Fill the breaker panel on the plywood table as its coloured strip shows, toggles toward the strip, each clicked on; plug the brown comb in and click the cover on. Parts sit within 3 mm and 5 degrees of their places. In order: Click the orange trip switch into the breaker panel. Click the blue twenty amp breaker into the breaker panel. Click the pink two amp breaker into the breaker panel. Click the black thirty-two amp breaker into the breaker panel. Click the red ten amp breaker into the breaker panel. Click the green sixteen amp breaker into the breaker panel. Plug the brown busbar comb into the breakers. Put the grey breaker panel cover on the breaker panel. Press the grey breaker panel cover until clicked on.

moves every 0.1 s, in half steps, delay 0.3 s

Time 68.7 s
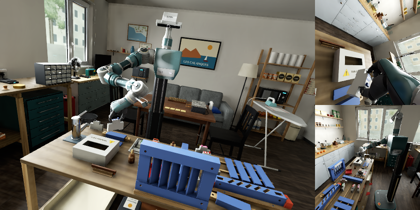C517 R456591448479594526422500437025t515519624i516573625m506545563r490542556l478542551e421538504

R597504518500462498500e539510479
R595510518500462500500e543512479
R597520518500462500500e545516481
R595532518500462500500t502517496i501483496r500501500e546518484
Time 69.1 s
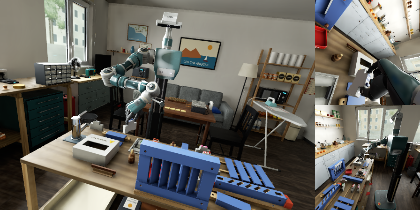C517 R476591451473594520443501418025t515519624i516573625m506545563r490542556l478542551e428540499

R585554517500466500500e545524492
R569574515500472498500e540530501
R545570510500482498500e530528506
R520550504e515518506
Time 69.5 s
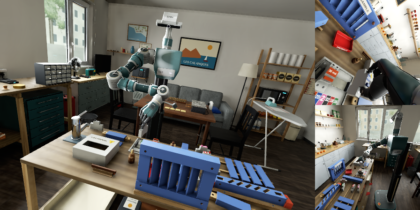C517 R496597454468594511468500405025t516519624i515573625m506545563r490543556l478542551e438543495

R506528503
hold
hold
hold
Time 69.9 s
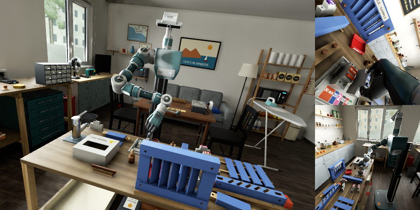C517 R504610455467594508478501402025t516519624i515573625m506545563r490543556l478542551e445548495

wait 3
Rt500517497
hold
R500500500
hold
R502498502
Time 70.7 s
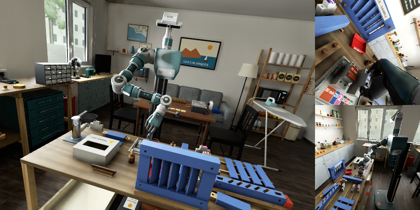C517 R504611455468594508478501402025t516519624i515573625m506545563r490543556l478542551e445549496

hold
R510514499500498502500
R519534494502496502500
R519538494502496502500
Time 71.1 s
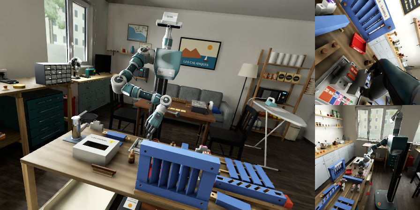C517 R503611455468594508478501402025t516519624i515573625m506545563r490543556l478542551e445549496

R515528496
R508520499
R506518503
hold
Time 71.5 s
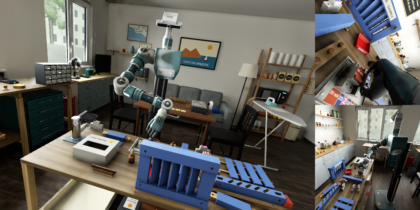C517 R506617454466594508480502402025t515519624i515573625m506545563r490543556l478542551e448551496

R502504502
R500502502498500498500
R500502502499500492500
R498502502498500486500
